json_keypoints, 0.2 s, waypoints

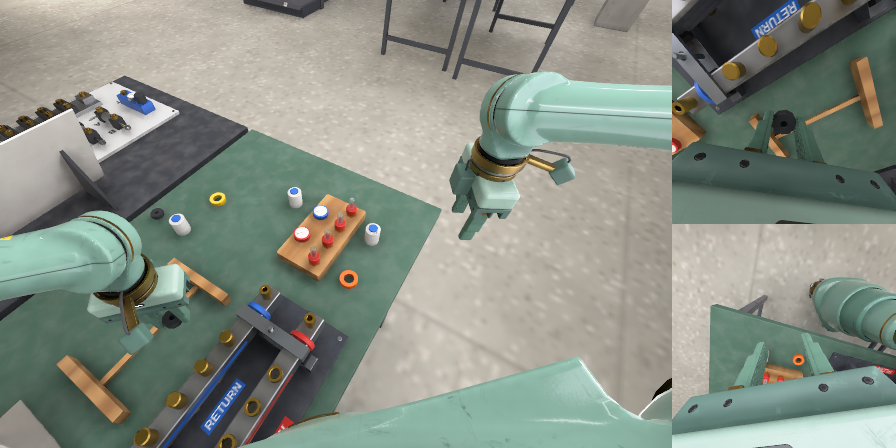R 371 -302 221, 1 0 -100, -97 26 -1, 48. L 349 208 132, 1 1 -100, -3 100 0, 30. Base. Camera 106 -17 629, 59 -14 -79, -23 -97 0
{"right": {"points": [370.0, -302.4, 340.9, 403.9, -311.0, 221.2, 338.3, -293.3, 220.6]}, "left": {"points": [347.8, 207.3, 252.4, 348.2, 232.7, 132.5, 349.5, 183.2, 132.3]}, "base": [0.0, 0.0, 0.000]}

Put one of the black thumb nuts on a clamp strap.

{"right": {"points": [370.0, -302.5, 340.8, 403.9, -311.0, 221.1, 338.3, -293.2, 220.5]}, "left": {"points": [334.3, 156.1, 265.0, 333.2, 165.8, 145.0, 336.9, 145.9, 145.1]}}
